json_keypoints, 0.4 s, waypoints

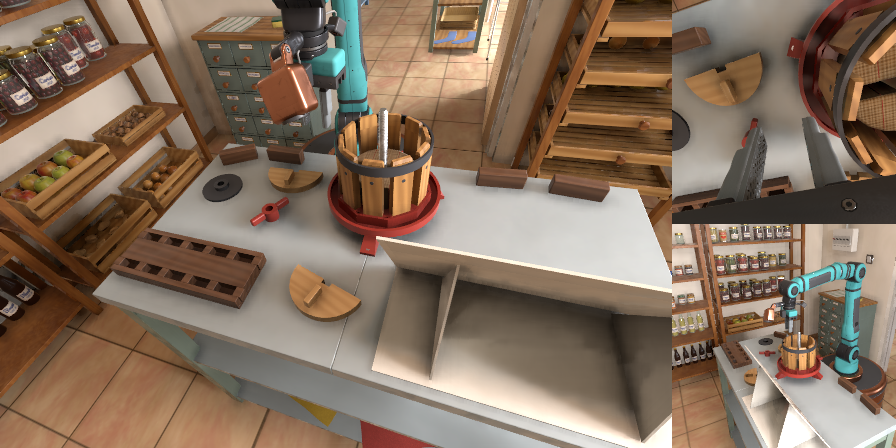R 618 -134 197, -2 -4 -100, 45 89 -5, 32. Camera 1179 -123 508, -68 0 -74, 11 99 -10
{"arm": {"points": [620.8, -128.7, 316.9, 606.3, -157.1, 198.2, 630.1, -110.6, 195.7]}}

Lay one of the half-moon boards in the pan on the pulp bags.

{"arm": {"points": [568.3, -217.6, 187.9, 559.2, -242.0, 67.8, 578.4, -193.4, 67.9]}}
